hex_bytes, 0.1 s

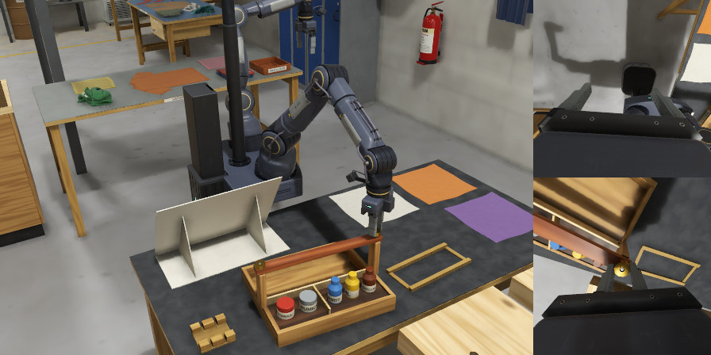R 278 853 1233, 0 100 0, 59 0 81, 27. L 145 577 2229, 0 100 0, 40 0 -92, 110. Base. Camera 1060, -2 48 88, 100 4 0

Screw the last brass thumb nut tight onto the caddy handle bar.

8008008007F9808815C9D800800800800800800000800800800
